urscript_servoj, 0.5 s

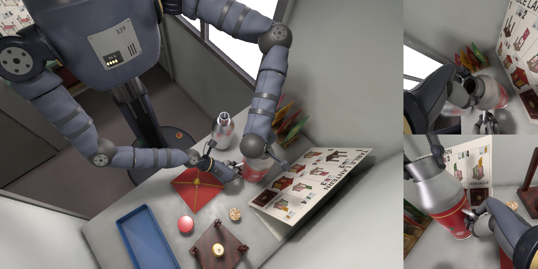R joints 34 0 -80 58 -20 -18 127, 498 198 113, 0 77 -64, 100 1 0, 0, tips 15 39 123, 24 47 125, 7 48 124, -10 41 60, -22 41 55. L joints 79 31 -105 82 70 -104 160, 530 267 258, -1 0 -100, 27 -96 0, 51, tips 16 -16 125, 21 -81 126, 4 -81 125, -13 -75 122, -27 -77 109. Torso joints 929. Base. Camera 690 -97 1064, -38 24 -89, 58 82 -2
servoj([0.5865, 0.0081, -1.3974, 1.0072, -0.3534, -0.3137, 2.2174]) # right
rq_move(255) # right
set_thumb([0.015, 0.039, 0.123]) # right
set_index([0.024, 0.047, 0.125]) # right
set_middle([0.007, 0.048, 0.124]) # right
set_ring([-0.010, 0.041, 0.060]) # right
set_little([-0.022, 0.041, 0.055]) # right
servoj([1.3756, 0.5472, -1.8245, 1.4315, 1.2216, -1.8080, 2.7845]) # left
rq_move(121) # left
set_thumb([0.016, -0.016, 0.125]) # left
set_index([0.021, -0.081, 0.126]) # left
set_middle([0.004, -0.081, 0.125]) # left
set_ring([-0.013, -0.075, 0.122]) # left
set_little([-0.027, -0.077, 0.109]) # left
set_torso([0.929])
set_base([0.000, 0.000, 0.0000])

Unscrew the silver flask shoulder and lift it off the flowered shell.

servoj([0.5841, 0.0091, -1.3954, 1.0099, -0.3574, -0.3156, 2.2174]) # right
set_thumb([0.015, 0.043, 0.122]) # right
set_index([0.024, 0.049, 0.124]) # right
set_middle([0.006, 0.048, 0.124]) # right
set_little([-0.021, 0.041, 0.055]) # right
servoj([1.3772, 0.5493, -1.8240, 1.4405, 1.2158, -1.8088, 2.7767]) # left
rq_move(108) # left
set_thumb([0.016, -0.013, 0.125]) # left
set_index([0.021, -0.084, 0.126]) # left
set_middle([0.004, -0.085, 0.125]) # left
set_ring([-0.013, -0.078, 0.122]) # left
set_little([-0.027, -0.080, 0.109]) # left
set_base([0.000, 0.000, -0.0004])
